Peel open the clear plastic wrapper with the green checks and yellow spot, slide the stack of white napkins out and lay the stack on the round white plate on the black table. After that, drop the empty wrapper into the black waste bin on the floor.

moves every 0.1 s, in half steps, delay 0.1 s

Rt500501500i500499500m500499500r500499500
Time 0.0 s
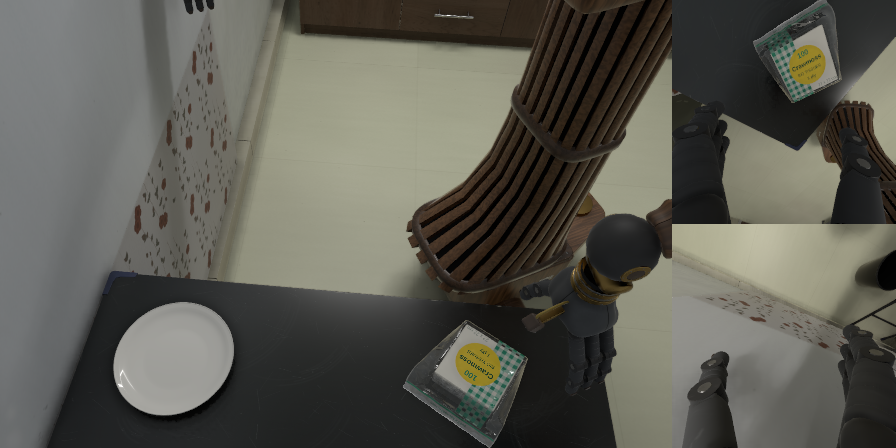C555 R421681545500600500537500407126t500425645i523574647m500574647r477574647e506629557 L582690341500600500462500593126t500576645i523426647m500426647r477426647e655589358

R505500497500504498500t500509500i500491500m500491500r500491500 L500500502500506500500
R512502492499510496500t500512500i500488500m500488500r500488500 L498504502502514500500
R521504486499518494500t500511499i500489499m500489499r500489499 L496506501502522502500
R528506481500524490500t500508499i500490499m500490499r500490499 L494508501502530502500
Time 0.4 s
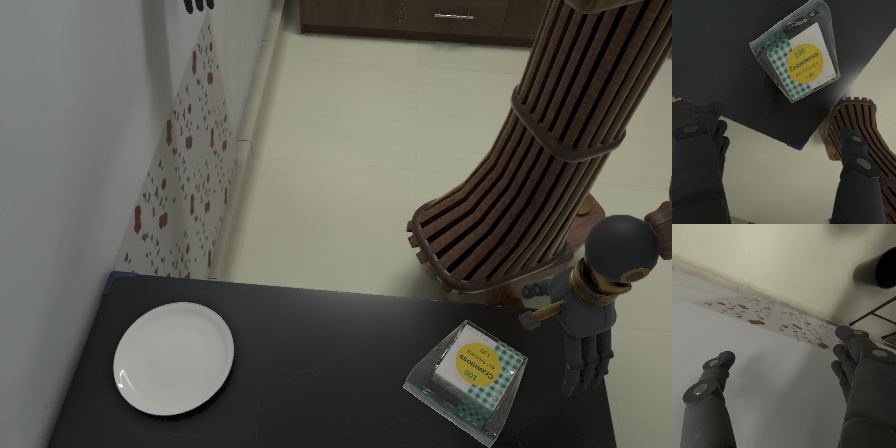C555 R424681544503600500530499405109t500435645i523562647m500562647r477562647e507630556 L581691342499600501472499596126t500576645i523426647m500426647r477426647e656594359

R531506479498528489500t500507500i500489500m500489500r500489500 L493510503502536502500
R529506479498530489500t500506500i500488500m500488500r500488500 L491510504502536502500
R529506477498528487500t500507500i500488500m500488500r500488500 L491510502502536500500
R529508475498528487500t500507500i500488500m500488500r500488500 L491510502504538501500
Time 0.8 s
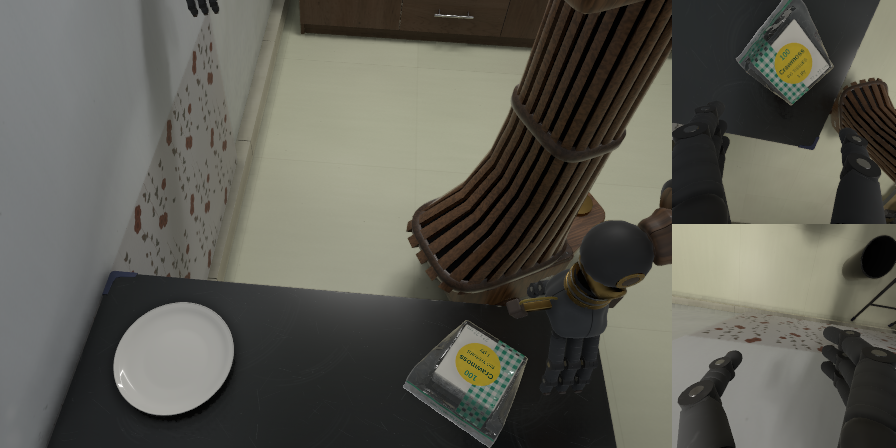C555 R430683539510599498511496401091t500442645i523550647m500550647r477550647e508632555 L579692342498600502495497600126t500576645i523426647m500426647r477426647e657602362

R531508476498530487500t500508499i500495500m500495500r500495500 L493510505504538503500
R529506477496530489500t500509499i500495500m500495500r500495500 L493510503502536502500
R527504477496528489500t500510500 L493510503502536502500
R529506477498528487500t500499500i500499500m500499500r500499500 L493510505504536503500
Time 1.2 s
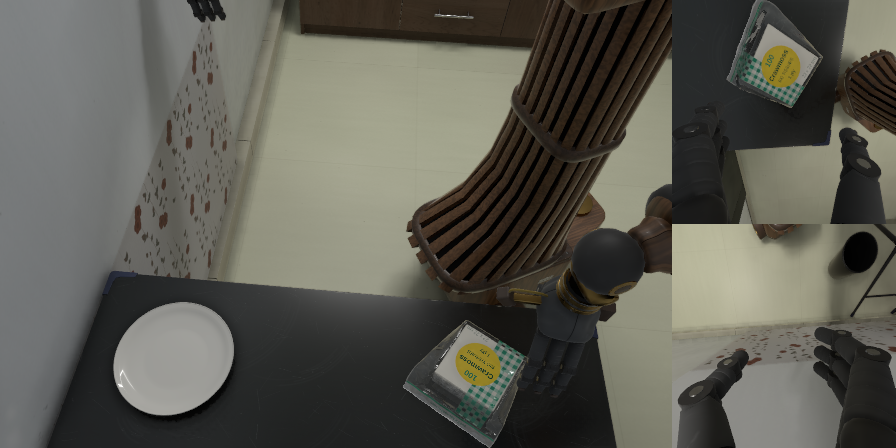C555 R436684534517598493488495401074t500450645i523542647m500542647r477542647e510634554 L578695343498600505524495597126t500576645i523426647m500426647r477426647e657611365

R529508477498528487500t500505500i500495500m500495500r500495500 L491510502502536502500
R527508475498528489500t500503500i500499500m500499500r500499500 L491510502502536502500
R526506472498528489500t500505500 L491510502502536502500
R527506475498530487500t500505500 L493510503502536500500
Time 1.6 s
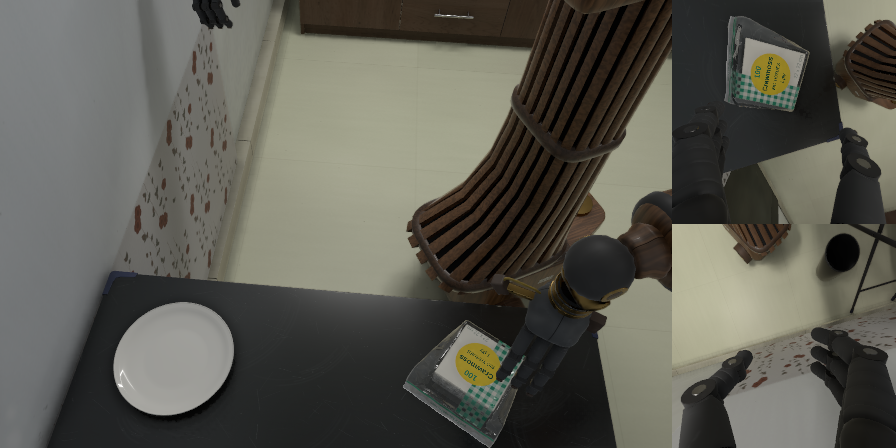C555 R442686528524596487467496406067t500454645i523539647m500539647r477539647e512637553 L576697344498600508550494587126t500576645i523426647m500426647r477426647e655618368

R525506474498530487500t500507500i500497500m500497500r500497500 L493510503504538501500
R525508474498528489500t500503500i500501500m500501500r500501500 L491510502504538503500
R525508474498528489500t500501500i500501500m500501500r500501500 L491510504502536502500
R525506474496528487500 L491510504502536502500
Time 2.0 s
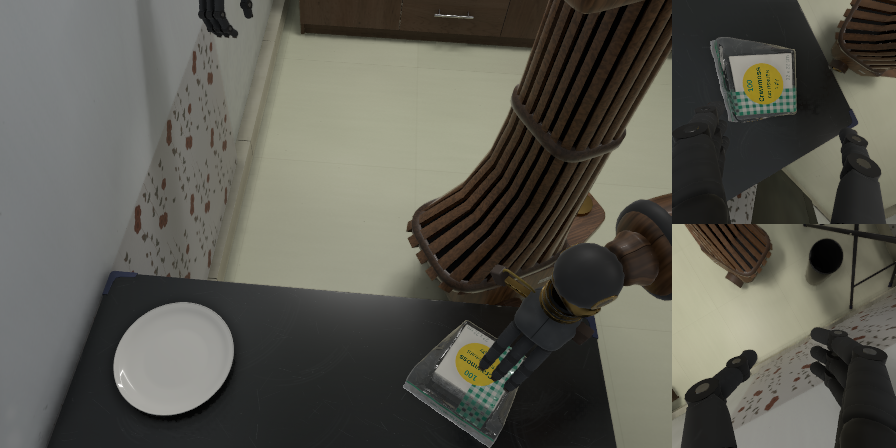C555 R448688522528594480447498416062t500459645i523539647m500539647r477539647e515640553 L574700344499599510572493569126t500576645i523426647m500426647r477426647e652625371

R526506472496528487500 L493510503502536502500
R526508472498528489500 L491510502504536503500
R524508472498530489500 L493510503504536501500
R522506472498530487500 L491510502502536502500
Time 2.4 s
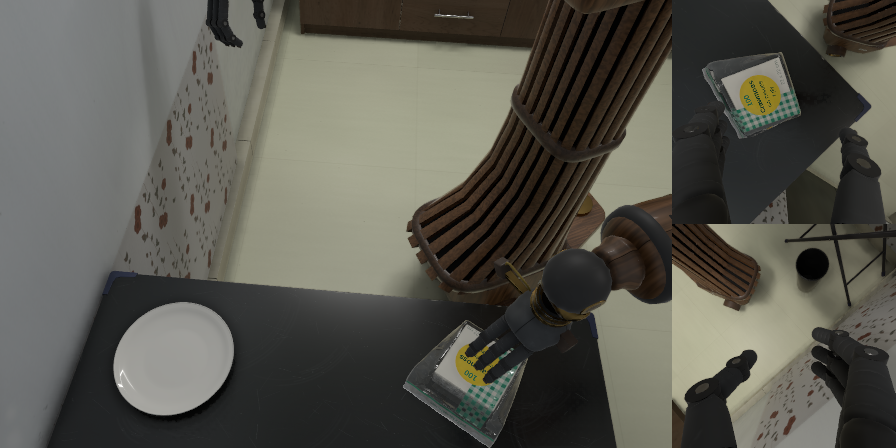C555 R454689515531590471427503432063t500459645i523540646m500540646r477540646e519644553 L572702345501599513590493543126t500576645i523426647m500426647r477426647e648631374

R522506472498528487500 L491510504502536502500
R524508472498528489500 L491510504502538502500
R524508472498528489500 L493510503502538502500
R522506470496528489500 L493508503502536502500
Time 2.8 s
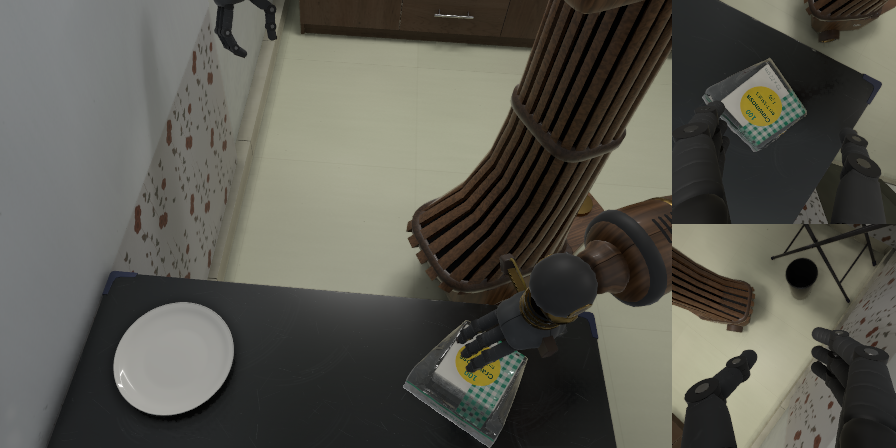C555 R459691509532587463415510449063t500459645i523540646m500540646r477540646e523647553 L570705346503599514599495516126t500576645i523426647m500426647r477426647e644635376

R520506469496530489500 L491508502504536501500
R520508469498530487500 L491510504504536501500
R523508468498528487500 L491510504502536502500
R521506467498528489500 L493510503502536502500
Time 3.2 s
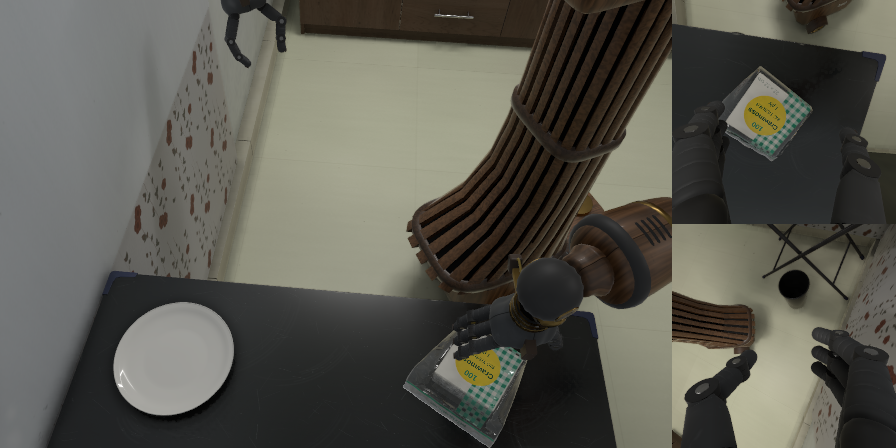C555 R464693501530584455407517469063t500459645i523540646m500540646r477540646e528651553 L568707346506599515599496488126t500576645i523426647m500426647r477426647e640639379

R520506469498528489500 L491510502502536502500
R520506469498528489500 L491510504502536502500
R521508467498530489500 L491510502502536502500
R521508467498530489500 L491510502504538503500
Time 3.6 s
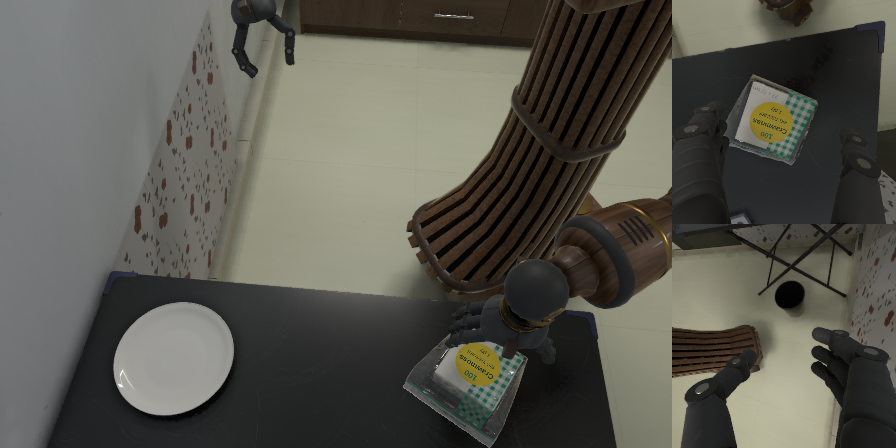C555 R468694495527581448404524487063t500459645i523540646m500540646r477540646e532654552 L567709347508599514593498464126t500576645i523426647m500426647r477426647e637642380

R518506471498526489500 L493510503502534500500
R513506474498522491500 L493508503502528500500
R510504482497516493500 L495504503502520500500
R509504487499510496500 L498502502500514502500
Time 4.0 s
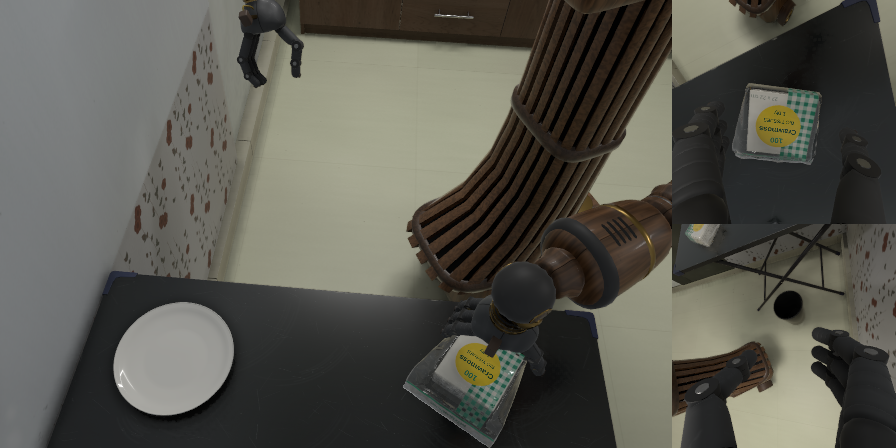C555 R471695489522579443405531505063t500459645i523540646m500540646r477540646e538657551 L565711347510598514582500443126t500576645i523426647m500426647r477426647e633644383

R503500493500506498500 L500502502500508502500
hold
hold
L500502500
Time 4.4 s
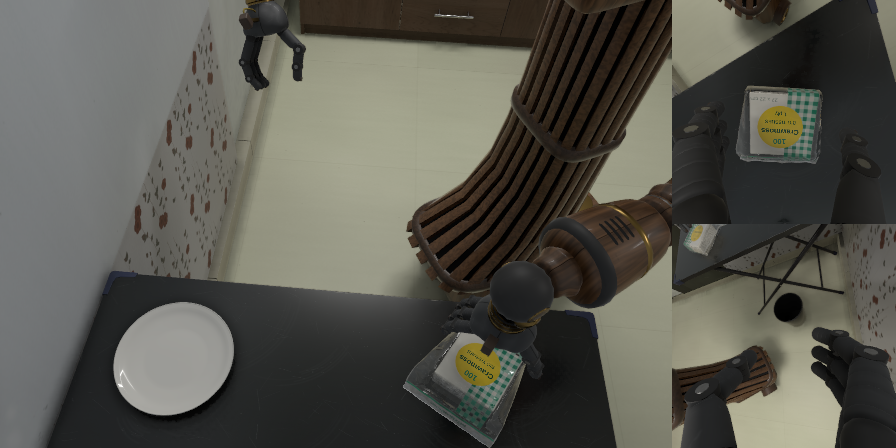C555 R472696487521578442406532508063t500459645i523540646m500540646r477540646e540658550 L565712348510599514579500439126t500576645i523426647m500426647r477426647e632645383

L502520502
L505538507
L507548507
L507550507
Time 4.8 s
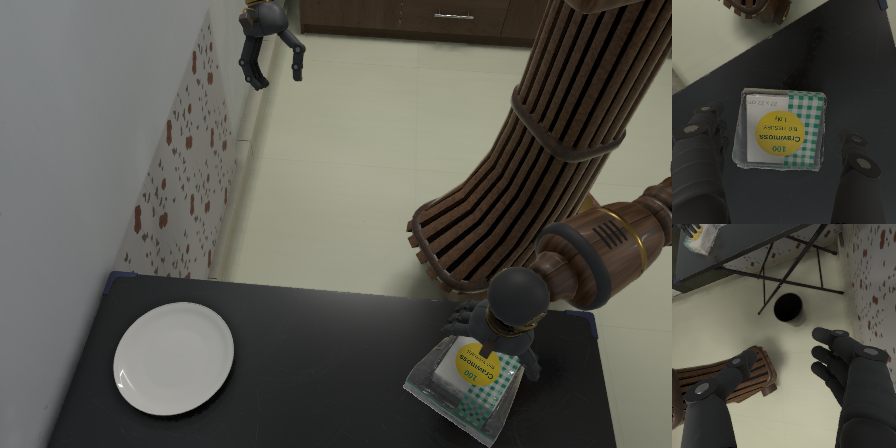C555 R472696487521578442406532508063t500459645i523540646m500540646r477540646e540658550 L565717348510598514579500439126t500576645i523426647m500426647r477426647e632646385

R502500500 L505546507
L505540505
L503530505
L504522503
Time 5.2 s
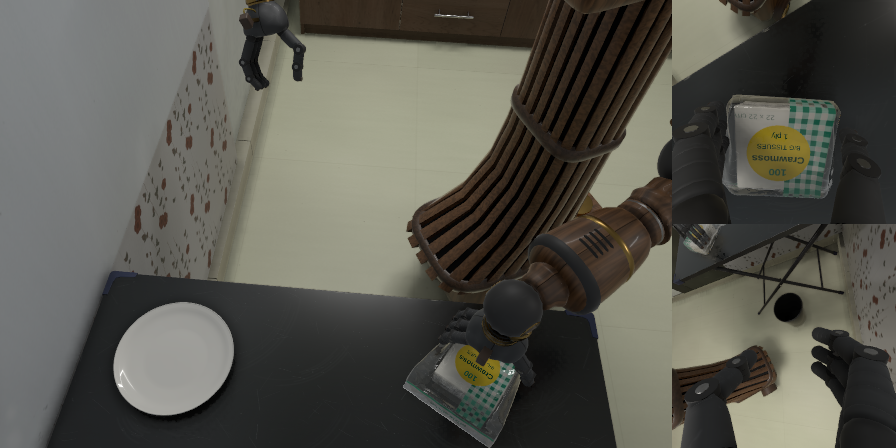C555 R472696487521578442406532508063t500459645i523540646m500540646r477540646e540658550 L566727350510598514579500439126t500576645i523426647m500426647r477426647e629649388

L502512502
hold
hold
hold
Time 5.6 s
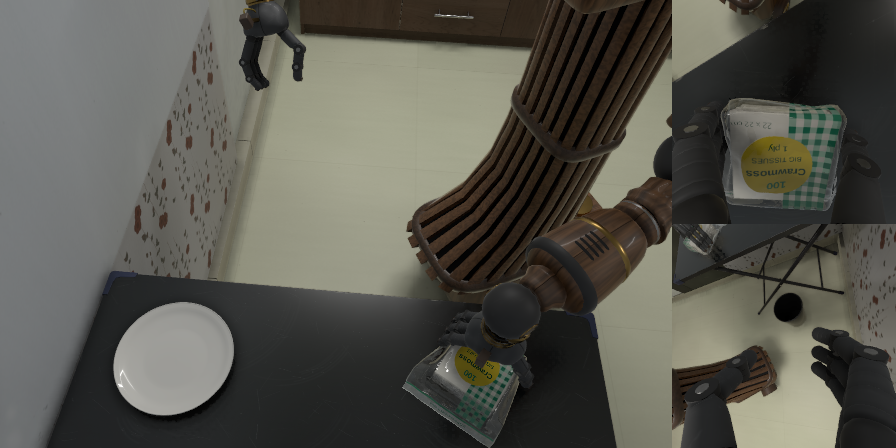C555 R472696487521578442406532508063t500459645i523540646m500540646r477540646e540658550 L567729350510599514579500439126t500576645i523426647m500426647r477426647e629650390

hold
L502500500t500499500i500501500m500501500r500501500
L502504500t500491500i500509500m500509500r500509500
L502508500t500488500i500512500m500512500r500512500
Lt500489500i500511500m500511500r500511500
L500502500t500491500i500511500m500511500r500511500
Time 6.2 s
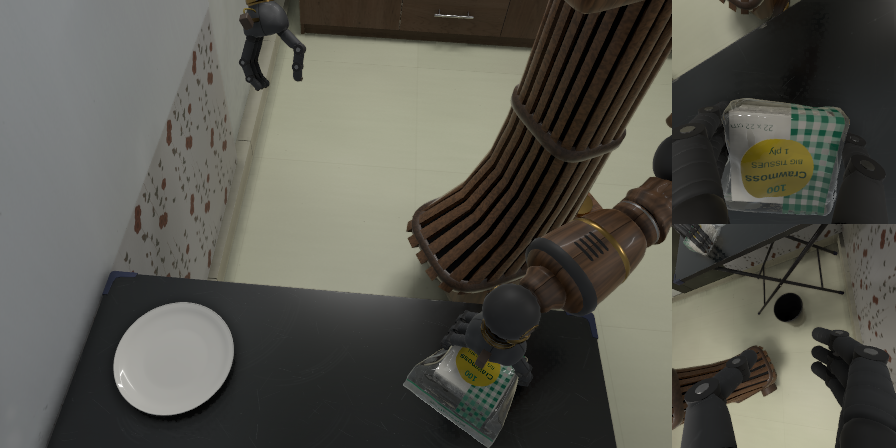C555 R472696487521578442406532508063t500459645i523540646m500540646r477540646e540658550 L567731350510599514579500439113t500567645i523436647m500436647r477436647e629650390

Lt500493500i500511500m500511500r500511500
Lt500493500i500510500m500510500r500511500
Lt500499500i500504500m500504500r500505500
Lt500505500i500504500m500505500r500505500
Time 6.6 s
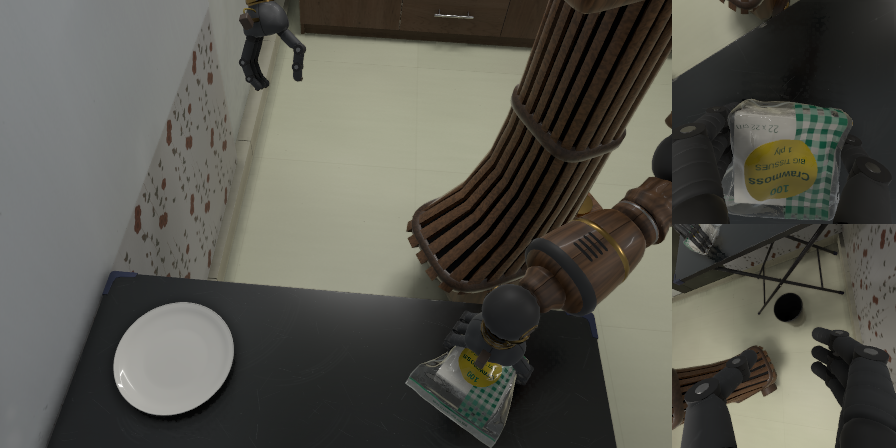C555 R472696487521578442406532508063t500459645i523540646m500540646r477540646e540658550 L567731350510599514579500439100t500563645i523446647m500445647r477444646e628650390

Lt500501500i500501500m500501500r500501500
Lt500491501i500504500m500504500r500505500
Lt500482502i500507501m500507501r500507501
Lt500480502i500509501m500509501r500510501
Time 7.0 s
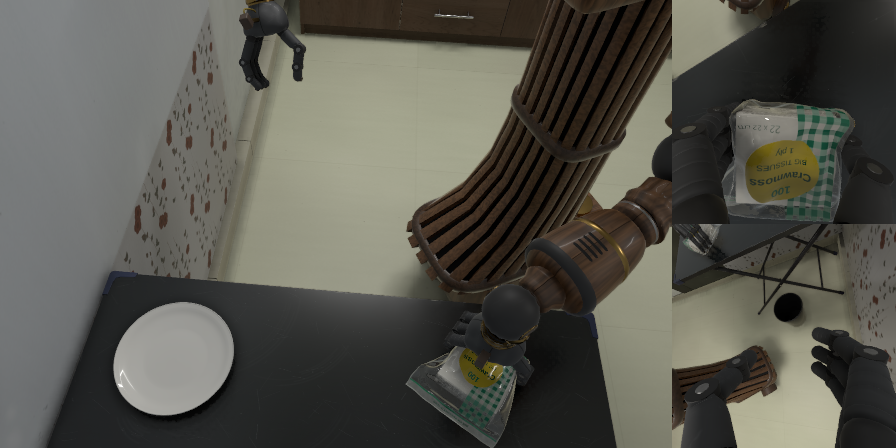C555 R472696487521578442406532508063t500459645i523540646m500540646r477540646e540658550 L567731350510599514579500439099t500563645i523448647m500446646r477445646e628650390

Lt500482501i500508500m500509500
Li500507500m500509500r500510500
Lt500486501i500507500
Lt500486501i500507500m500509500r500510500
Lt500485500i500508499m500510500r500511500
R500498500500502498500t500495500i500505500m500505500r500505500 L500494502
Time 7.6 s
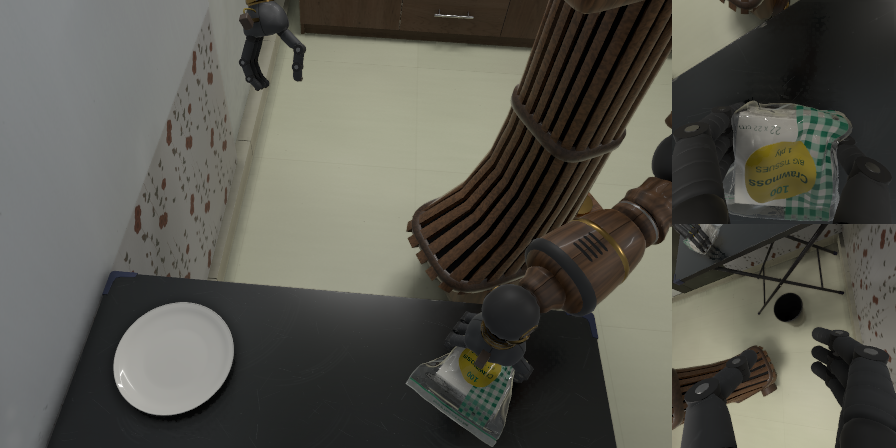C555 R472696487521578442406532508063t500459645i523540646m500540646r477540646e540658550 L567731350510599514579500439091t500557645i523452647m500449647r477448646e628650390

R501500496499504494500t500494500 L497474506t500484500i500508500m500510500r500511500
R504500491500506492500i500505500m500505500r500505500 L489452514500498498500t500486500
R507500485500510488500 L473436533506492499500t500488500i500506500m500509500r500510500
R508502481499514484500 L457432553511484498500t500490501m500508500
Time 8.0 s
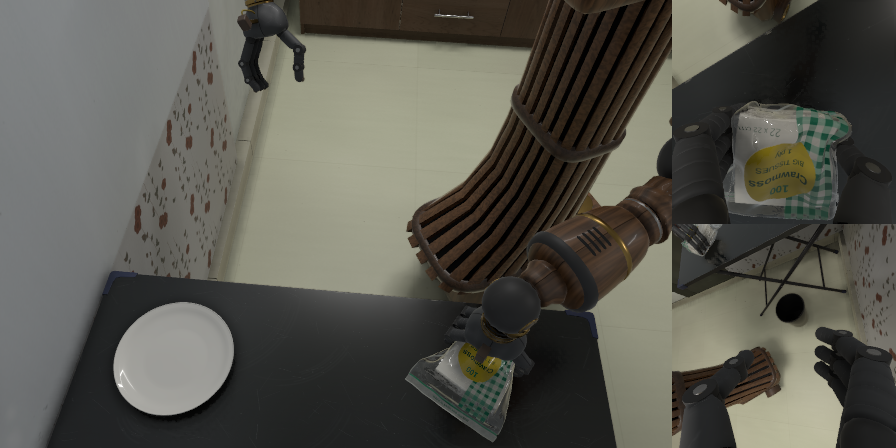C555 R472696486523578441407536511072t500454645i523544647m500544647r477544647e539657550 L566725351511598514580500439088t500556645i523453647m500450646r477448646e630650389

R508502481500516482500 L445440565513478498500t500491501i500505500m500507500r500509500
R508502481500516482500 L439454574515476499500t500492501i500504500r500508500
R508502481500516482500 L436464577517474497500t500493501i500503500m500506500r500507500
R508502481500516482500 L436470579517474497500t500493501m500505500r500506500
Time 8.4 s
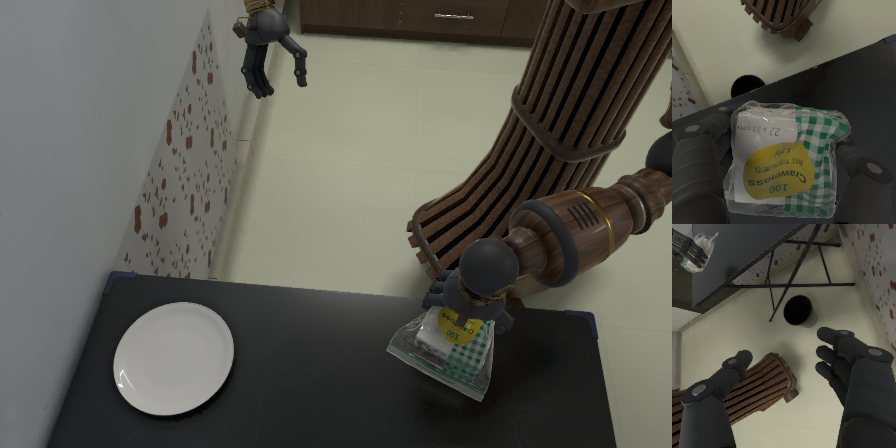C555 R474696482526574438415547521074t500453645i523545647m500545647r477545647e539657547 L554713365509597524588504452090t500558645i523454647m500450646r477449646e625651391

R508500479500514482500 L436476579515476499500t500493501i500503500
R508500479500514482500 L436480579515476499500
R508502481500516482500 L436484579515476499500t500491501m500506500r500507500
R507502483500516482500 L434486579515476499500t500489501i500504500
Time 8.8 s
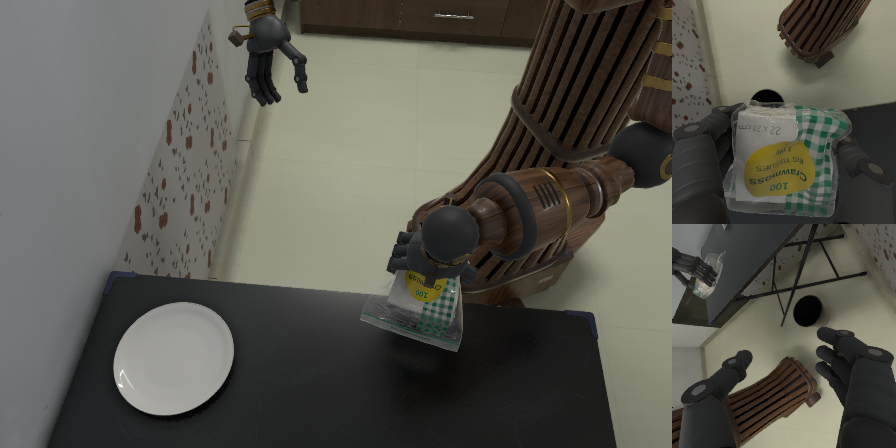C555 R476697477529570435425559530074t500453645i523545647m500545647r477545647e539657545 L540707383504593536595507470093t500560644i523453647m500450646r477448646e615656399

R510502482500514482500 L435488581515476499500m500507500r500508500
R510500480500514482500 L435488581515476499500t500489501i500505500
R508500481501516482500 L435492581516476499500t500488501
R508502481501516482500 L433494581515474499500
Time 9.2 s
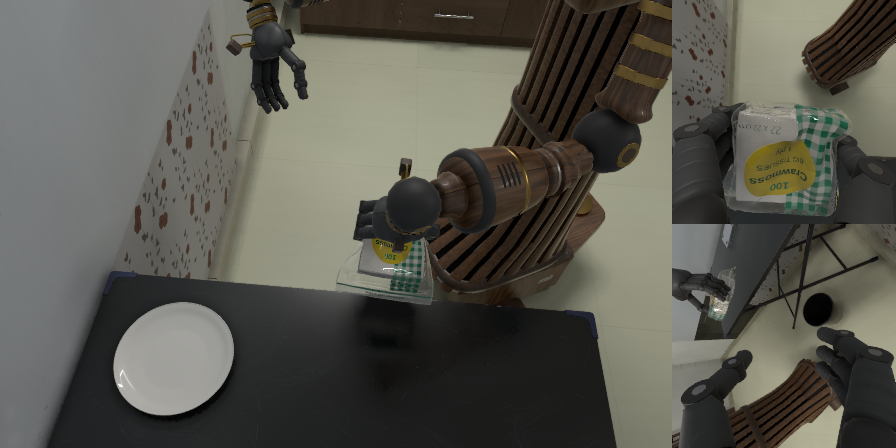C555 R478697473531566431438569538074t500453645i523545647m500545647r477545647e540657543 L525705401498589546599508489092t500560644i523453647m500450646r477448646e604659409

R508502481500514482500 L435496583515474499500
R510502482500514482500 L435496583515476499500t500489501
R510502482500516482500 L435498581515476499500
R510502480500516482500 L437500581515476499500t500490501
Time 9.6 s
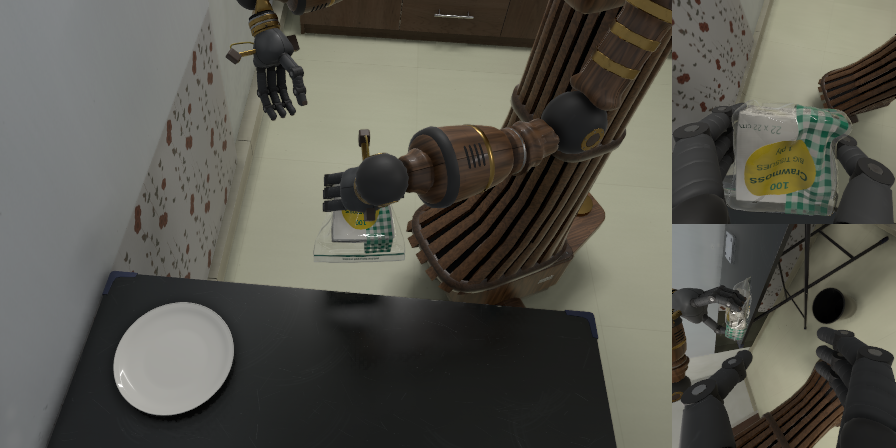C555 R479697469532562428453576545074t500453645i523545647m500545647r477545647e541657541 L510704419490583555599506509092t500559644i523453647m500450646r477449646e595660421

R508500479500514482500 L437500581515476499500i500504500
R508500481500514482500 L438500580515476499500
R507502485499512485500 L446502569513478498500
R506502489500510488500 L459504555508484500500
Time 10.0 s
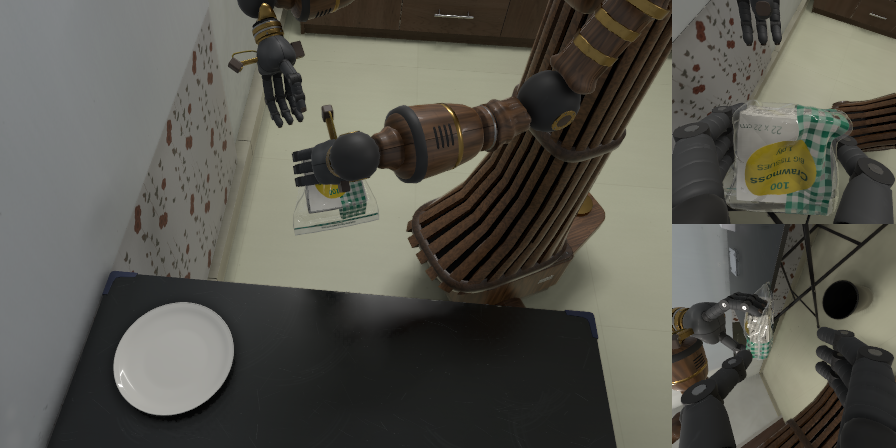C555 R481698464532557424470582549074t500453645i523545647m500545647r477545647e542658539 L496704437480576562596503527092t500559644i523453647m500450646r477449646e587659432

R506500491500508490500 L472502539506488501500m500506500
R503498493 L483500525504492501500
R503498496500502498500 L491500513502496500500
L497498504
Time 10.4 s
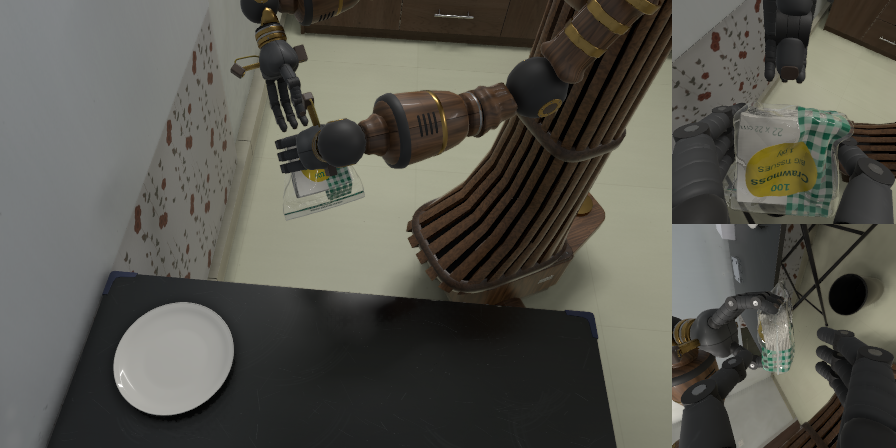C555 R482698462532554422479584550074t500453645i523545647m500545647r477545647e543658538 L488705447475573563593500537092t500559644i523453647m500450646r477449646e584658438

hold
hold
hold
R503500496t500501500i500499500m500499500r500499500
R512508482t500502500
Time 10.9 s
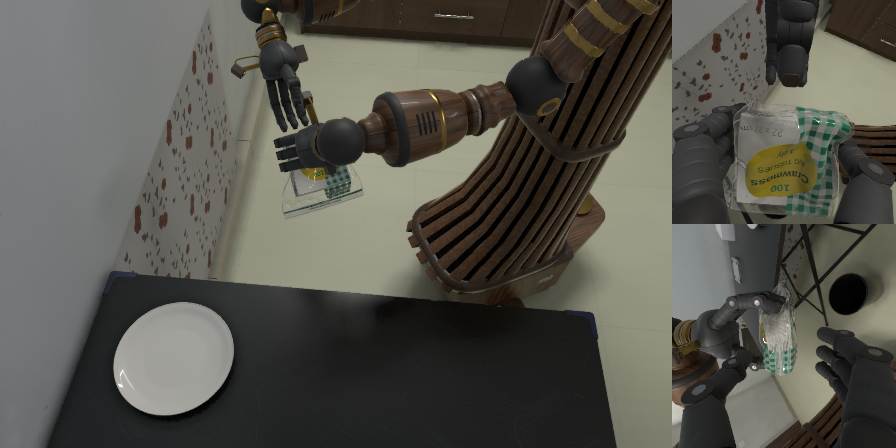C555 R482698462532554422480584551074t500453645i523545647m500545647r477545647e543658538 L488705447474573563593500537092t500559644i523453647m500450646r477449646e584658438

R521516465t500510499i500495500m500495500r500495500
R524526450t500502500i500499500m500499500r500499500
R526536442t500511499i500493500m500493500r500493500
R523538443t500499500i500498500m500498500r500498500
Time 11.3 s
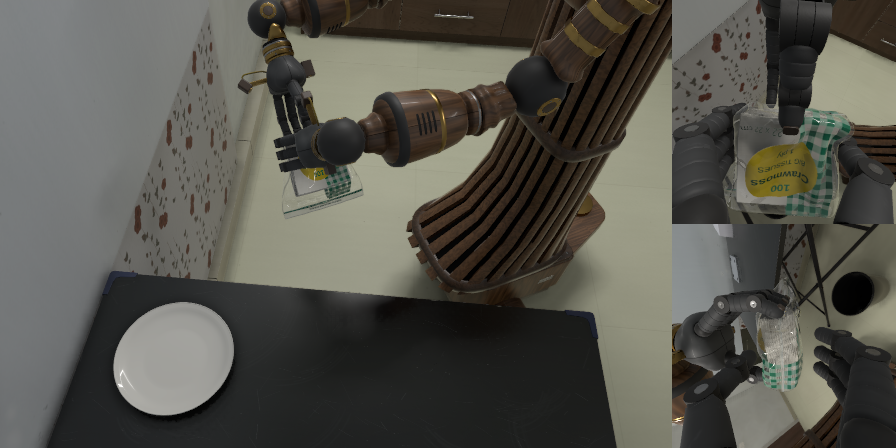C555 R486703453532554422480584550067t500458645i523543647m500543647r477543647e546658534 L488705447474573563593500537092t500559644i523453647m500450646r477449646e584658438

R520534451
R516528462
R514520472
R507510485
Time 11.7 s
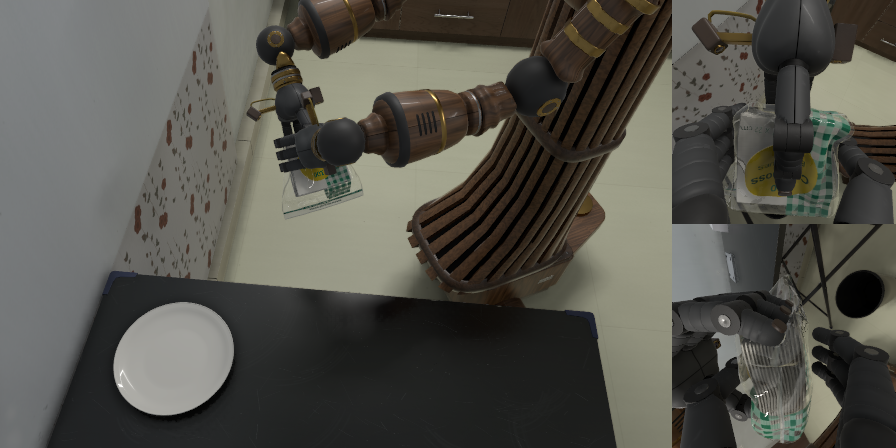C555 R491710443532554422480584550064t500458645i523540647m500540647r477540647e546657526 L488705447474573563593500537092t500559644i523453647m500450646r477449646e584658438

R503502494
hold
hold
R503504494t500509500i500492500m500492500r500492500 Lt500487501i500506500m500508500r500509500
R504508489t500512500i500488500m500488500r500488500 Lt500482501i500509500m500511500r500512500
